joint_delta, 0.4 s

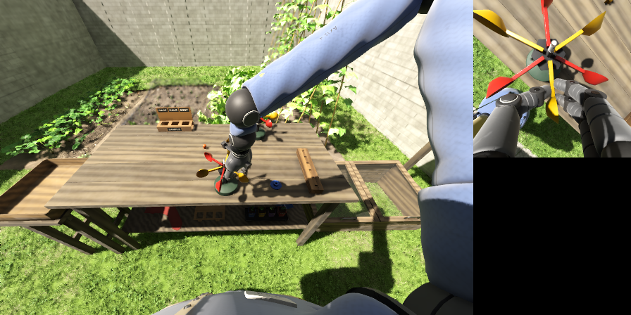R joints 121 20 -121 135 -59 -9 -111, 581 -28 981, 29 5 -96, 63 -76 15, 0, tips 0 -12 176, 15 11 178, -15 12 177. Torso joints 688. Base. Camera 138 -8 1508, 72 -3 -70, -5 -100 0

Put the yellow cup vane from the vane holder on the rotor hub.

R499499500499500501499511t500493500i500507500m500507500 B500500500
